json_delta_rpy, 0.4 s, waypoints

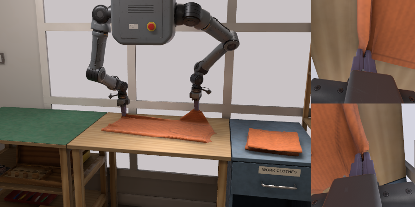R 407 -267 902, 14 -2 -99, 98 -15 14, 5. L 404 249 837, 13 -2 -99, -98 15 -14, 4. Base. Camera -1789 -406 1478, 95 18 -24, 19 -98 0

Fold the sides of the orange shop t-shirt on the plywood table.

{"right": {"position": {"x": -44.9, "y": 6.3, "z": 34.4}, "rotation": {"roll": -0.8, "pitch": -6.1, "yaw": 0.0}, "grip": 0.00}, "left": {"position": {"x": -14.9, "y": 2.5, "z": 11.4}, "rotation": {"roll": -0.7, "pitch": -6.3, "yaw": 0.0}, "grip": 0.00}, "base": {"forward": -0.1, "left": 0.1, "turn_left": 0.0}}
